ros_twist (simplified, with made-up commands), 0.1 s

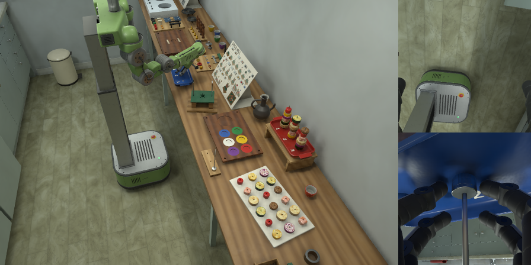R 410 122 883, -51 28 -81, -48 -88 0, 31, tips 18 -24 146, 18 23 147, -18 23 147, -18 -23 147. L 96 750 933, 0 0 -100, 100 10 0, 126, tips 18 74 147, 18 -74 147, -18 -74 147, -18 74 147. Base. Camera 4 -1731 2141, 20 67 -71, 96 -29 0

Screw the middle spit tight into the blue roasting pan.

right_twist: {linear: {x: 0.006, y: -0.003, z: 0.000}, angular: {x: 0.01, y: 0.05, z: 0.87}}
right_gripper: {position: 0.027}
right_thumb: {thumb_x: 0.000, thumb_y: 0.021, thumb_z: 0.000}
right_index: {index_x: 0.000, index_y: -0.041, index_z: -0.002}
right_middle: {middle_x: 0.000, middle_y: -0.027, middle_z: 0.007}
right_ring: {ring_x: 0.000, ring_y: 0.027, ring_z: 0.007}
left_twist: {linear: {x: 0.000, y: 0.000, z: 0.000}, angular: {x: 0.00, y: 0.00, z: 0.00}}
left_gripper: {position: 0.126}
left_thumb: {thumb_x: 0.000, thumb_y: 0.000, thumb_z: 0.000}
left_index: {index_x: 0.000, index_y: 0.000, index_z: 0.000}
left_middle: {middle_x: 0.000, middle_y: 0.000, middle_z: 0.000}
left_ring: {ring_x: 0.000, ring_y: 0.000, ring_z: 0.000}
cmd_vel: {linear: {x: 0.000, y: 0.000}, angular: {z: 0.00}}
